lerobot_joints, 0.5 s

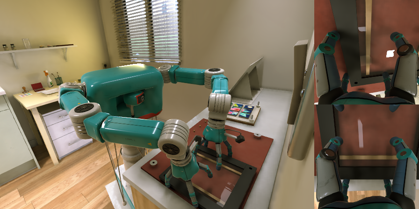R joints 93 21 -70 40 104 -82 68, 608 -41 41, -8 32 -95, 84 -48 -23, 125, tips 0 -67 123, 66 0 123, 0 71 122, -71 0 122. L joints 91 39 -75 74 -85 79 22, 571 111 33, 3 -15 -99, 85 -51 11, 125, tips 0 67 123, 71 0 122, 0 -71 122, -67 0 123. Torso joints 284. Base. Camera 889 -309 472, -79 48 -38, 54 83 -8
{"right_j1.pos": 93.0, "right_j2.pos": 20.9, "right_j3.pos": -69.9, "right_j4.pos": 40.5, "right_j5.pos": 103.8, "right_j6.pos": -82.3, "right_j7.pos": 67.9, "right_grip.pos": 99, "right_thumb_x.pos": 0.0, "right_thumb_y.pos": -66.9, "right_thumb_z.pos": 123.3, "right_index_x.pos": 66.4, "right_index_y.pos": 0.0, "right_index_z.pos": 123.4, "right_middle_x.pos": 0.0, "right_middle_y.pos": 71.4, "right_middle_z.pos": 121.6, "right_ring_x.pos": -71.3, "right_ring_y.pos": 0.0, "right_ring_z.pos": 121.6, "left_j1.pos": 90.5, "left_j2.pos": 38.5, "left_j3.pos": -75.2, "left_j4.pos": 73.7, "left_j5.pos": -84.8, "left_j6.pos": 78.9, "left_j7.pos": 21.6, "left_grip.pos": 99, "left_thumb_x.pos": 0.0, "left_thumb_y.pos": 67.3, "left_thumb_z.pos": 123.1, "left_index_x.pos": 71.1, "left_index_y.pos": 0.0, "left_index_z.pos": 121.6, "left_middle_x.pos": 0.0, "left_middle_y.pos": -71.0, "left_middle_z.pos": 121.6, "left_ring_x.pos": -66.6, "left_ring_y.pos": 0.0, "left_ring_z.pos": 123.0, "t1.pos": 284.5, "forward.pos": 0.0, "left.pos": 0.0, "turn_left.pos": 0.0}

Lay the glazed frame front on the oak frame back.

{"right_j1.pos": 97.4, "right_j2.pos": 21.3, "right_j3.pos": -70.9, "right_j4.pos": 39.5, "right_j5.pos": 108.3, "right_j6.pos": -85.1, "right_j7.pos": 66.8, "right_grip.pos": 88, "right_thumb_x.pos": 0.0, "right_thumb_y.pos": -67.1, "right_thumb_z.pos": 123.0, "right_index_x.pos": 66.3, "right_index_y.pos": 0.0, "right_index_z.pos": 123.5, "right_middle_x.pos": 0.0, "right_middle_y.pos": 58.0, "right_middle_z.pos": 124.4, "right_ring_x.pos": -58.6, "right_ring_y.pos": 0.0, "right_ring_z.pos": 125.0, "left_j1.pos": 94.0, "left_j2.pos": 39.1, "left_j3.pos": -73.3, "left_j4.pos": 73.4, "left_j5.pos": -82.3, "left_j6.pos": 82.1, "left_j7.pos": 20.4, "left_grip.pos": 86, "left_thumb_x.pos": 0.0, "left_thumb_y.pos": 66.6, "left_thumb_z.pos": 123.1, "left_index_x.pos": 57.8, "left_index_y.pos": 0.0, "left_index_z.pos": 125.4, "left_middle_x.pos": 0.0, "left_middle_y.pos": -59.6, "left_middle_z.pos": 124.8, "left_ring_x.pos": -66.9, "left_ring_y.pos": 0.0, "left_ring_z.pos": 122.9, "t1.pos": 285.0, "forward.pos": 0.2, "left.pos": 0.0, "turn_left.pos": 0.0}
